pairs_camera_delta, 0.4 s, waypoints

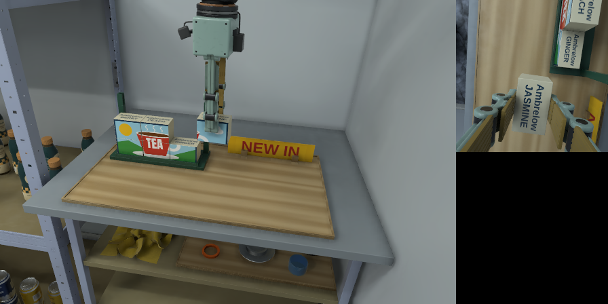R -34 -85 825, -4 88 47, 18 -46 87, 49. Camera 520, 5 -88 -48

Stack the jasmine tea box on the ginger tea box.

position x=-74 y=-36 z=+74 rotation rx=+0.4 ry=-2.0 rz=-0.6 grip=-2
